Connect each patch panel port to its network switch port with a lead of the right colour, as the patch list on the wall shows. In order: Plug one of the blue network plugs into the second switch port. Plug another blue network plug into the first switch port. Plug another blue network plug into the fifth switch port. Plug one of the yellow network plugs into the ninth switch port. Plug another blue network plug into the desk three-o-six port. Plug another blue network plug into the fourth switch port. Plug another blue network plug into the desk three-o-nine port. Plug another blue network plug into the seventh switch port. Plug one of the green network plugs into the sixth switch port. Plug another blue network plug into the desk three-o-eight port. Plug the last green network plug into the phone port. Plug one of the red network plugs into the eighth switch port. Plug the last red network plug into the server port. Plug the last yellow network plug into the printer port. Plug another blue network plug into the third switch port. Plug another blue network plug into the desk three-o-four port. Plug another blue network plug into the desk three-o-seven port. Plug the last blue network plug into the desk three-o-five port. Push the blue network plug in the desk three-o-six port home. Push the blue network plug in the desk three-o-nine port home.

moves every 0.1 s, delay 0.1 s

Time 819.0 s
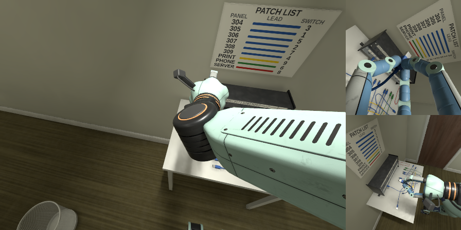C552 R523575337526535590588453492006t500487646i504502642m489510646e555508224

R497481492503496499500i497498498
R497482492503496499500
R497485493502496499500
R498491496501498500500
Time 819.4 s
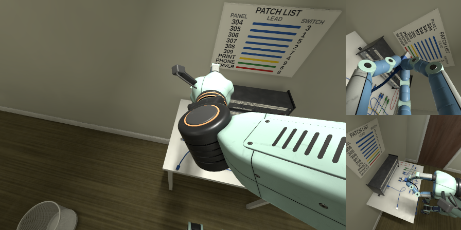C552 R521568334521531593588452496005t500487646i503502642m489510646e560509218

hold
hold
hold
hold
